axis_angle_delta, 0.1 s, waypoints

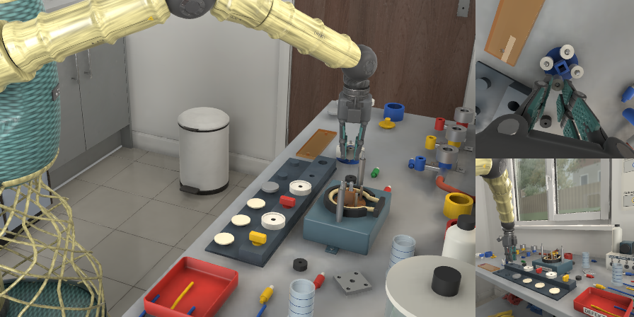R 944 -9 47, 0 0 -100, 99 -16 0, 20. Camera 680 -1482 747, -1 90 -45, 100 2 1

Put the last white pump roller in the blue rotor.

position: 0.0 0.0 -1.0; rotation: -0.03 -0.39 0.92 0.6; gripper: 1.4
